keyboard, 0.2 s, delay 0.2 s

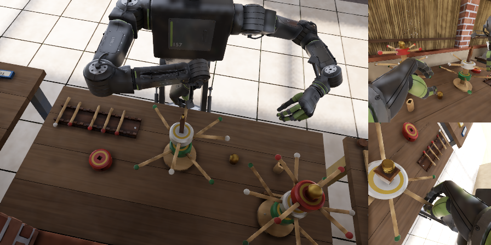R 52 855 611, 38 92 12, -91 34 24, 7, tips 16 36 124, 24 57 126, 7 58 125, -10 43 56, -22 41 51. L 393 811 551, -73 68 -10, 23 38 89, 30, tips 15 -24 125, 24 -69 126, 6 -69 125, -10 -40 66, -21 -39 60. Base. Camera 1073, 4 85 52, 100 -5 0

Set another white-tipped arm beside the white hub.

R> f1 s1 z5 thumb 0 -7 1 index 1 6 1 middle 0 5 1 L> x1
